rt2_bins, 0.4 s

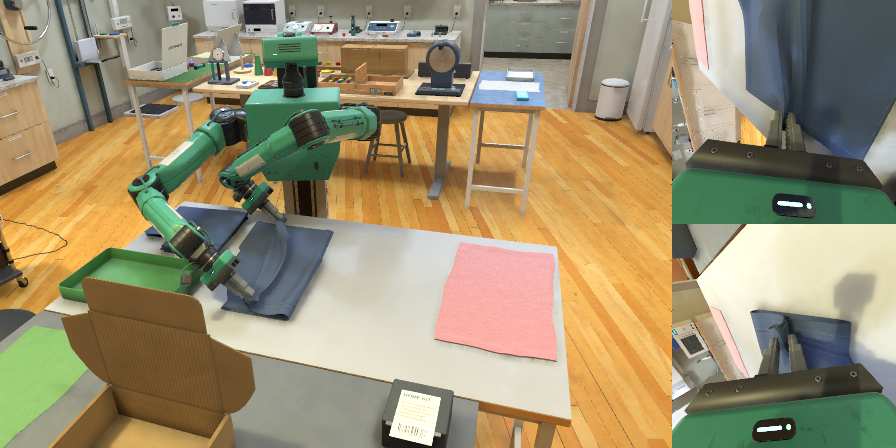R 759 -79 42, 19 72 -67, -18 -65 -74, 14. L 324 -52 44, 19 71 -68, -18 -65 -74, 6. Base. Camera 1886 219 854, -88 -4 -47, -3 100 -3

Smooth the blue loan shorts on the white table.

0 124 116 139 117 130 128 149 124 113 138 118 131 126 143 128 128 128
